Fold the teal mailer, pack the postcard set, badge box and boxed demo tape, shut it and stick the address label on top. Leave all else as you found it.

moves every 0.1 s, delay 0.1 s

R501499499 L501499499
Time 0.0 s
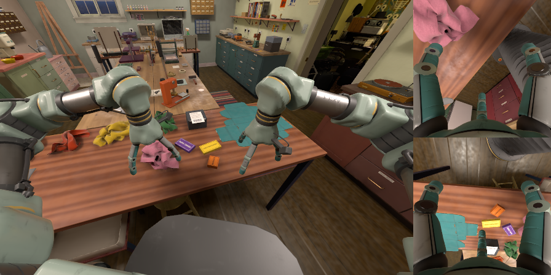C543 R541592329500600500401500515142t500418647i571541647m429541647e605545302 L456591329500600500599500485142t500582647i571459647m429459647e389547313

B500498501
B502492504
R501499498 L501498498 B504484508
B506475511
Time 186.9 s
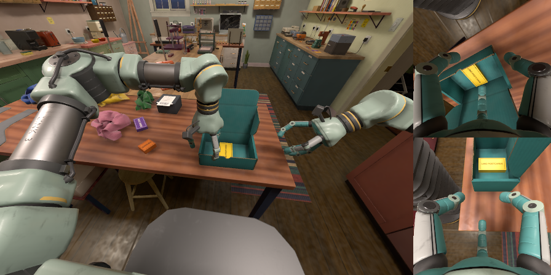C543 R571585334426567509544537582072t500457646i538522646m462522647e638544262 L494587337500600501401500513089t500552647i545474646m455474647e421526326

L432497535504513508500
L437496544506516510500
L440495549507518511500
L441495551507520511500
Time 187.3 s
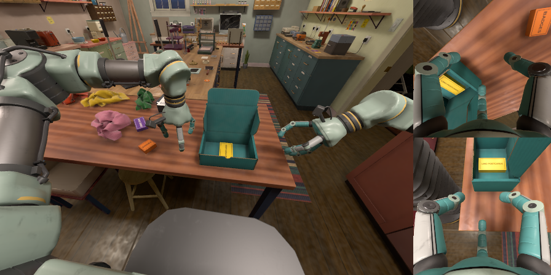C543 R571585334426567509544537582072t500457646i538522646m462522647e638544262 L469586351491599507405489529089t500552647i545474646m455474647e408522320

L441495552508520511500
L441495552508521512500
L441495552508520512500
L441495551508520512500
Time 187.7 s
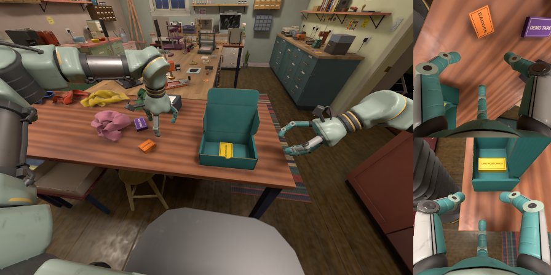C543 R571586334426567509544537582072t500457646i538522646m462522647e638544262 L450585368482597518416475548089t500552647i545474646m455474647e403521316

L441495551508520511500
L441495551508521511500
L442497551508521511500
L445505549508519511500
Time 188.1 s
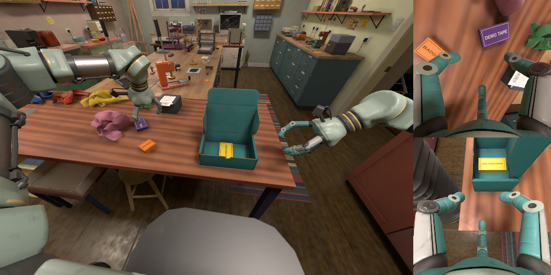C543 R571586334426567509544537582072t500457646i538522646m462522647e638544262 L428583387475591532435460564089t500552647i545474646m455474647e398523314

L450516544508517510500
L465534531506513507500
L480547517504508504500e498528507
L493540506502503502500e502521507
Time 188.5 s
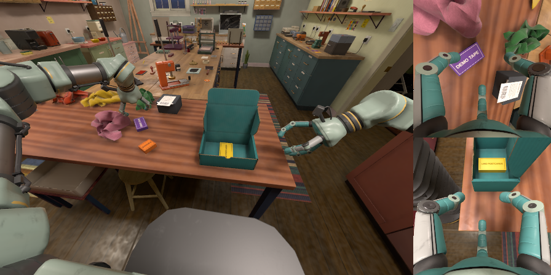C543 R571585334426567509544537582072t500457646i538522646m462522647e638544262 L410588404473585545456447573089t500552647i545474646m455474647e395530314

L499520501
hold
hold
hold
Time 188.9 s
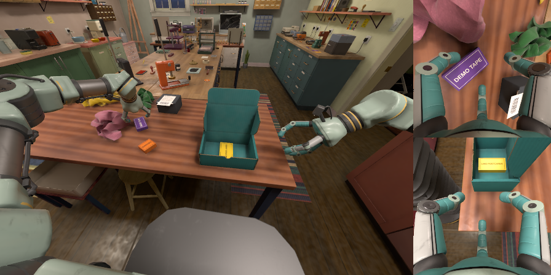C543 R571585334426567509544537582072t500457646i538522646m462522647e638544262 L408599406473584547459445573089t500552647i545474646m455474647e394535315

hold
hold
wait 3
L500514498
L500527498
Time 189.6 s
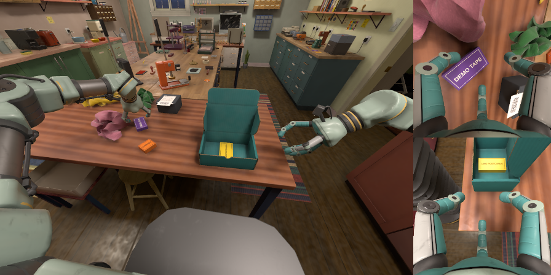C543 R571585334426567509544537582072t500457646i538522646m462522647e638544262 L408599406473584547458445573089t500552647i545474646m455474647e394535315

L499531498
L499521499
L500510499
hold
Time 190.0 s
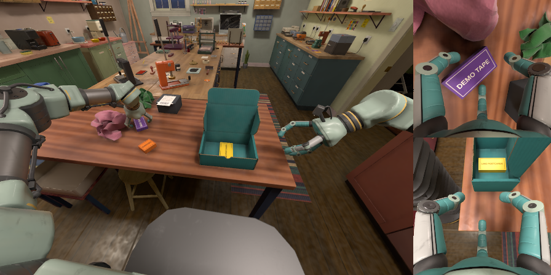C543 R571585334426567509544537582072t500457646i538522646m462522647e638544262 L408608406473584547459446573089t500552647i545474646m455474647e395540316

hold
Lm500498500
L499501499i499498501m500497500
Lt500496500i495501500m504500500
Lt500488500i489505500m511505500
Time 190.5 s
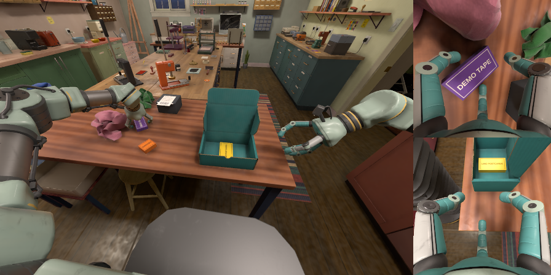C543 R571585334426567509544537582072t500457646i538522646m462522647e638544262 L408609406473584547458445573087t500552647i546475646m455476646e394541316

Lt500488500i489505500
Lt500488500i489505500m511505500
Lt500499500i498500500m502500500
Lt500496499i494503499m506502499
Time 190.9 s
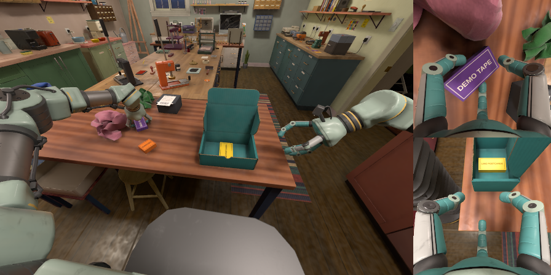C543 R571585334426567509544537582072t500457646i538522646m462522647e638544262 L408609406473584547458446573064t500540647i535480646m465481646e395541316

Lt500494498i490505498m511505498
Lt500491498i487507497m513507497
hold
Lm512504497
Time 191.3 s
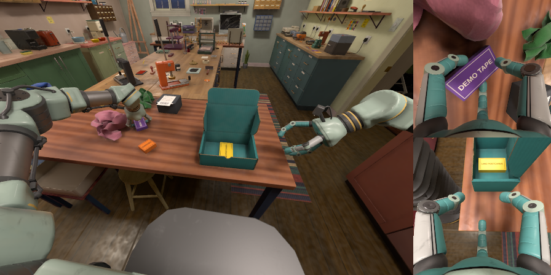C543 R571585334426567509544537582072t500457646i538522646m462522647e638544262 L408609406473584547458445573055t500532645i534484646m467484646e394541316

hold
hold
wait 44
L500497499
L500493499
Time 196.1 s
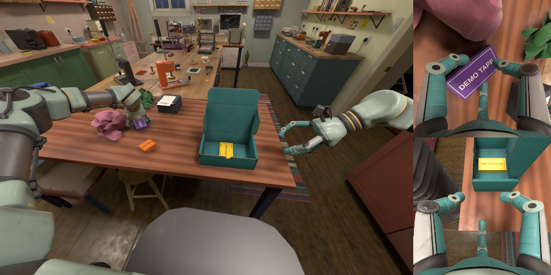C543 R571585334426567509544537582072t500457646i538522646m462522647e638544262 L408609406473584547458445573053t500530645i534485646m467485646e394541316

L500484498
L500464498
L501446497
L508436492500502499500
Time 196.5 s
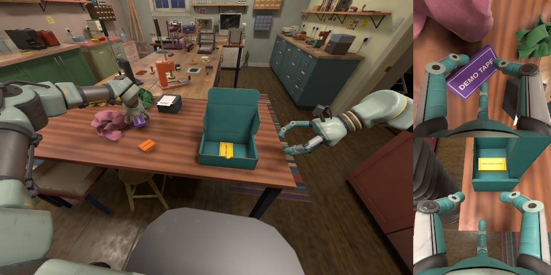C543 R571585334426567509544537582072t500457646i538522646m462522647e638544262 L408602406473584547458445573053t500530645i534485646m467485646e394538315

L519440482500505499500
L534458468500509500500
L547478456500512500500
L555493449500514500500e493486489
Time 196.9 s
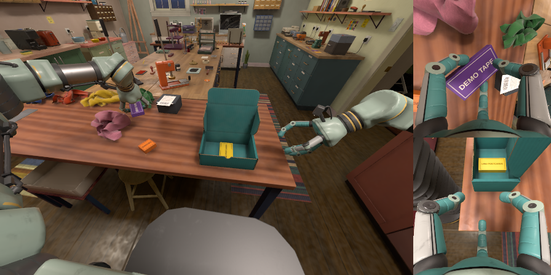C543 R571585334426567509544537582072t500457646i538522646m462522647e638544262 L417583398477584550464445576053t500530645i534485646m467485646e392527311

L558499448500515500500e498487493
L559501447499515500500
L559501447499515500500
L559500447499515500500
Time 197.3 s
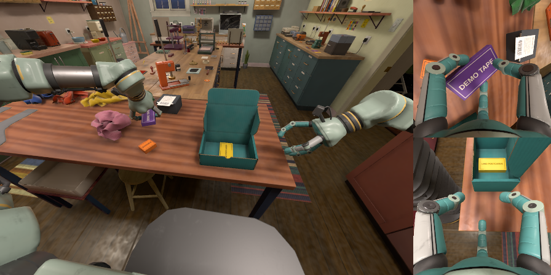C543 R571585334426567509544537582072t500457646i538522646m462522647e638544262 L438582380486584553479445581053t500530645i534485646m467485646e390522307

L558500447499515500500
L558500447500515499500
L558501447500515499500
L559501449499515499500e536487518
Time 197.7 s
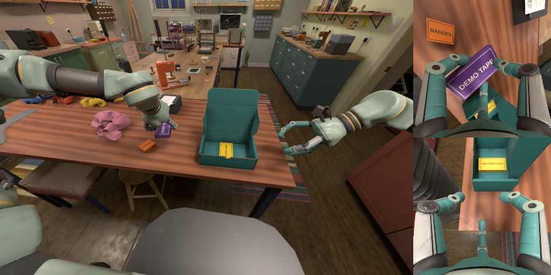C543 R571586334426567509544537582072t500457646i538522646m462522647e638544262 L460583360496583555495445583053t500530645i534485646m467485646e395518309

L561501453499514500500e546485521
L564501461499511500500e558486524
L567503469500508500500e569491525
L570504479
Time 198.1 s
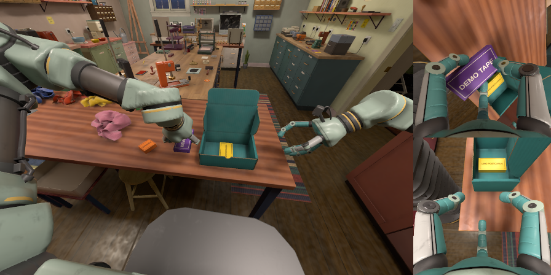C543 R571586334426567509544537582072t500457646i538522646m462522647e638544263 L483584344505584554508445583053t500530645i534485646m467485646e411513317

L571505486
L571505491
L567505496
L554505512
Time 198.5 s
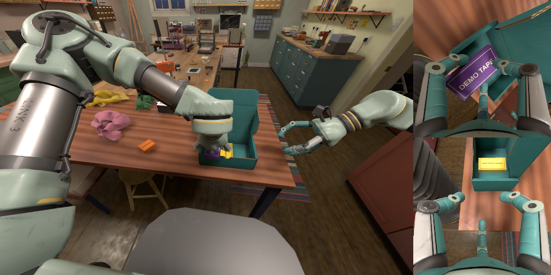C543 R571586334426567509544537582072t500457646i538522646m462522647e637544262 L510586339506584554510445583053t500530645i534485646m467485646e439512324

L537506528
L520513536
L509522533
L502534520
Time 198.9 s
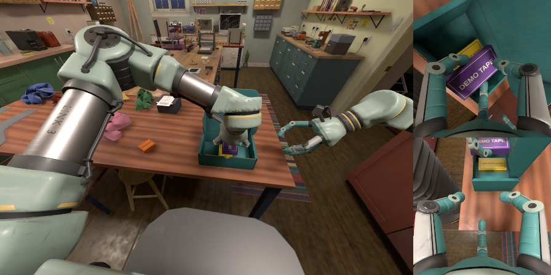C543 R571585334426567509544537582072t500457646i538522646m462522647e637544262 L523591350506584554510446583053t500530645i534485646m467485646e454519327

L500540508e507528509
L499535500
L499522498
L499509499
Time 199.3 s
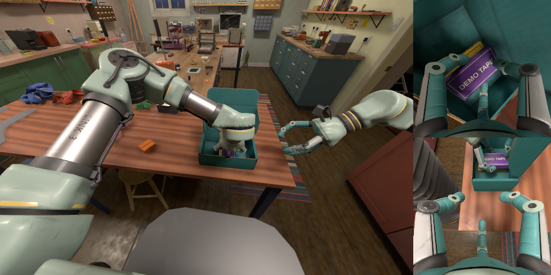C543 R571585334426567509544537582072t500457646i538522646m462522647e637544262 L524603352506584554510445583053t500530645i534485646m467485646e455526329

hold
hold
L499498499
hold
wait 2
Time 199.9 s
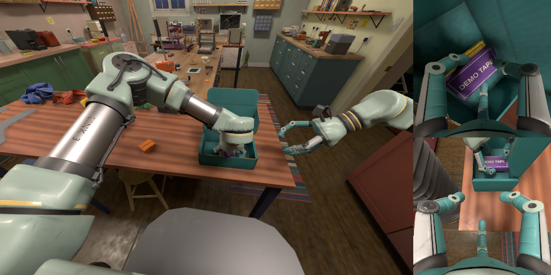C543 R571585334426567509544537582072t500457646i538522646m462522647e637544262 L524605352506584554510445583053t500530645i534485646m467485646e456528330

L498498499
hold
L498498499
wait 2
Lt500501500i490502498m510502498
Lt500507501i496498499m504498499
Lt500513502i503494500m497494500
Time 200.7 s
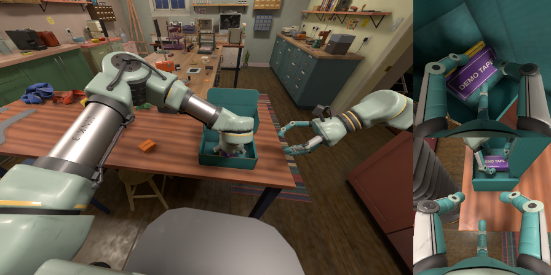C543 R571585334426567509544537582072t500457646i538522646m462522647e637544262 L524605352506584554510445583053t500530645i534485646m467485646e456528330

Lt500513502i505493501m494493501
Li505494500m494494500
Li505495500m496496500
Lm499498500
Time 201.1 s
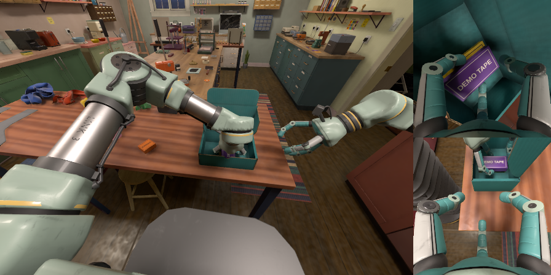C543 R571585334426567509544537582072t500457646i538522646m462522647e637544262 L524605352507584554510445583071t500544647i537480646m462479647e456527330

hold
Li503496501
L498499499m500501500
L498498499
Li503496501
L499496499
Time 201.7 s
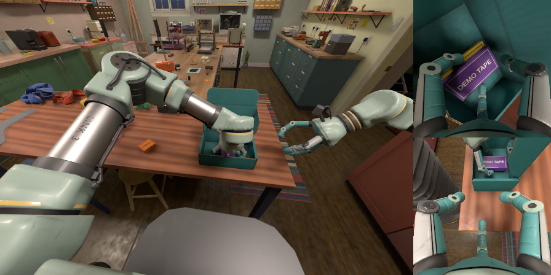C543 R571585334426567509544537582072t500457646i538522646m462522647e637544262 L524604352506584554510445583075t500545647i540477647m460477647e456527330

L499491498
L499476498i500499500
L498456497i498502500
L496446487i498502499
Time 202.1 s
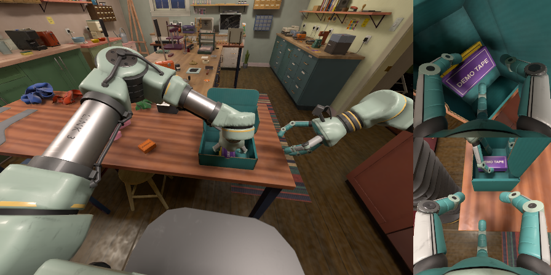C543 R571585334426567509544537582072t500457646i538522646m462522647e637544262 L524599352506584554510445583077t500545647i541475647m460477647e455525329

L493451469
L480467459i499501500
L461483462
L442494477
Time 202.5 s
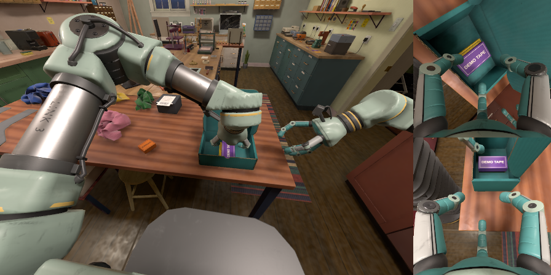C543 R571585334426567509544537582072t500457646i538522646m462522647e637544262 L519584342507584555510445583075t500545647i539477647m460477647e451513325

L430499493e434497494
L426500504499501500500e424503489
L425500509499502500500e418508483
L426500513499505501500e413514475
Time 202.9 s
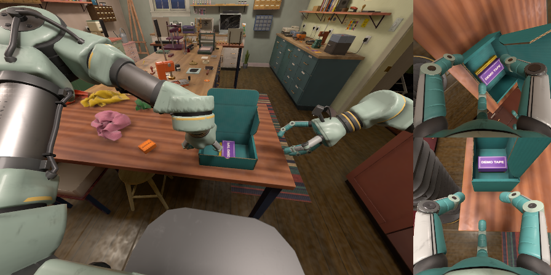C543 R571586334426567509544537582072t500457646i538522646m462522647e638544262 L495583339507584554511445583075t500545647i539477647m460477647e429511322

L427499518498509501500e410520466
L429498523498514501500e411526457
L430497527497519501500
L430497530497522502500
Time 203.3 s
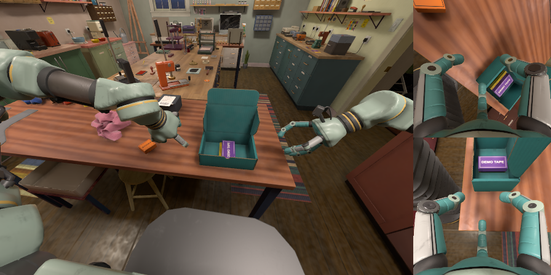C543 R571586334426567509544537582072t500457646i538522646m462522647e638544262 L469583347514585551522447582075t500545647i539477647m460477647e396517310

L431496532497523502500
L434503531497523501500
L441514528498521501500
L454530521498517501500
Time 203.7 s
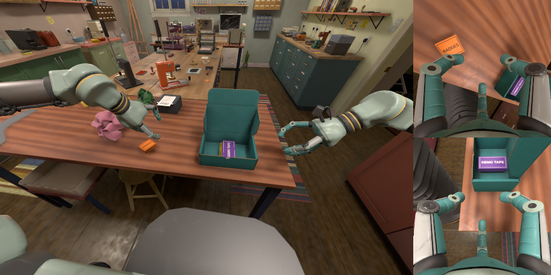C543 R571586334426567509544537582072t500457646i538522646m462522647e638544263 L445584358526587541545452575075t500545647i539477647m460477647e374529293

L472544513499510502500e494519498
L488542505500505501500
L497525500
hold
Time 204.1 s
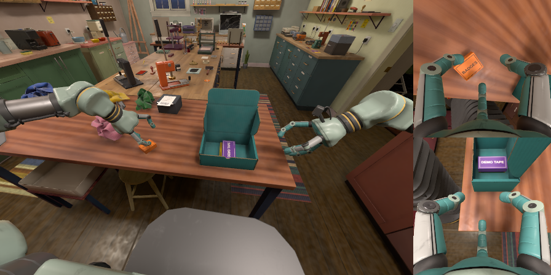C543 R571586334426567509544537582072t500457646i538522646m462522647e638544262 L435598363530588536555453569075t500545647i539477647m460477647e370537289

hold
hold
hold
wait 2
L501499500
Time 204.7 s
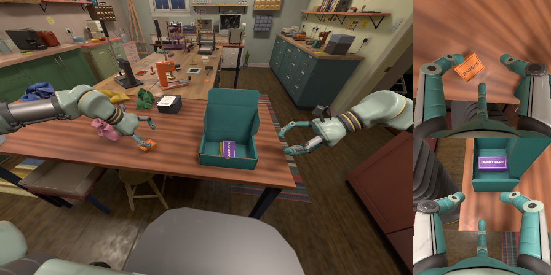C543 R571586334426567509544537582072t500457646i538522646m462522647e638544262 L435599363530588536555453569075t500545647i539477647m460477647e370538289

hold
hold
L501499499
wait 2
L499514498500498501500
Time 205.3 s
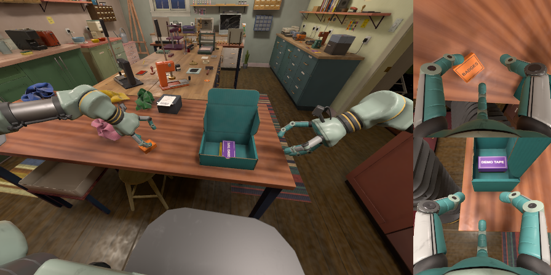C543 R571586334426567509544537582072t500457646i538522646m462522647e638544262 L435599363530588537555453569075t500545647i539477647m460477647e370538290

L499527498500497501500
L499531497500497501500
L499521498501498500500
L500510499
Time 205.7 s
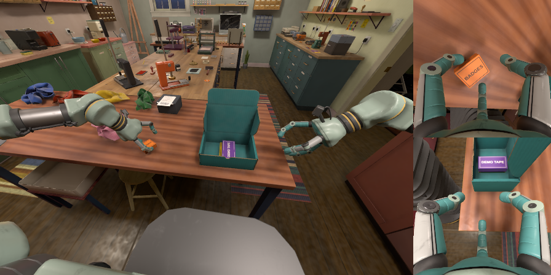C543 R571586334426567509544537582072t500457646i538522646m462522647e638544263 L435607363528589537553454571075t500545647i539477647m460477647e370541291

L500503499
hold
hold
hold
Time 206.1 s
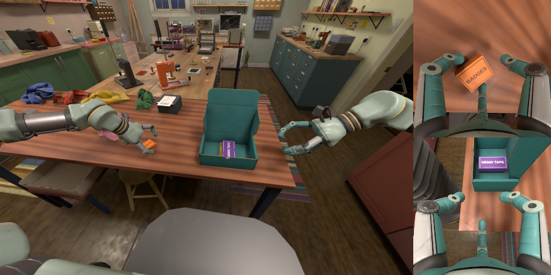C543 R571586334426567509544537582072t500457646i538522646m462522647e638544263 L435610363527588538553453571074t500545647i539478647m461478646e370542291

Lt500491500i492504500m508503500
Lt500488500i489506500m511505500
Lt500488500i489506500m511505500
Lt500494500i495502500m505503500
Lt500499499i498501499m502500499
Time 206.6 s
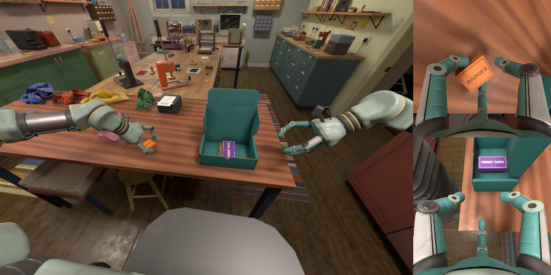C543 R571586334426567509544537582072t500457646i538522646m462522647e638544263 L435610363527588538553453571053t500532647i531483647m468483647e370542291

Lt500497499i493503498m506502499
Lt500493498i488506497m511505497
Lt500491497i486507495m513507496
Lt500494498i487505496m513506496
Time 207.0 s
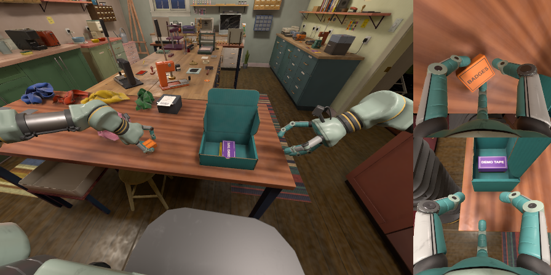C543 R571586334426567509544537582072t500457646i538522646m462522647e638544262 L435610363528588538553453571048t500528645i530486646m469484646e370542291

hold
hold
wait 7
L500495499
L500490499
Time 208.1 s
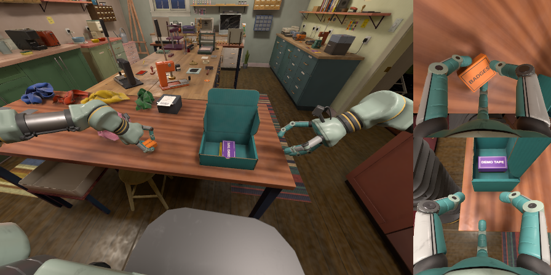C543 R571586334426567509544537582072t500457646i538522646m462522647e638544262 L435610363528588538553453571044t500524644i529487646m469486646e370542291

L500475499
L500454499e501481496
L506439496500498500500
L518436491500495500500
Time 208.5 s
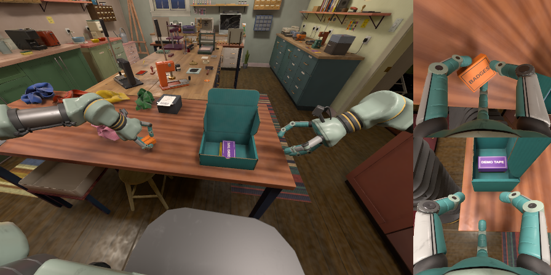C543 R571586334426567509544537582072t500457646i538522646m462522647e638544262 L435602363528588538553453571044t500524644i529487646m469486646e370539290

L536449483499489500500
L555471476500483500500
L568489471500479501500
L574499468500477500500e559465549
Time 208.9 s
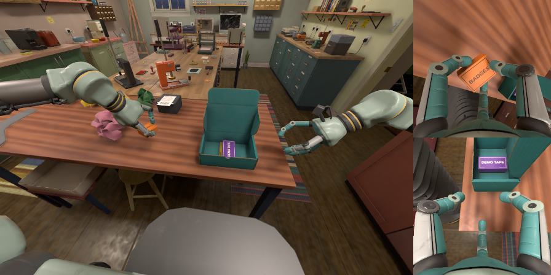C543 R571585334426567509544537582072t500457646i538522646m462522647e638544263 L446583358523588541543453577044t500524644i529487646m469486646e375528293

L575501469500477500500e571465552
L575502471500479499500e582469550
L575503474500484499500e588478545
L575504479500489499500e589485537
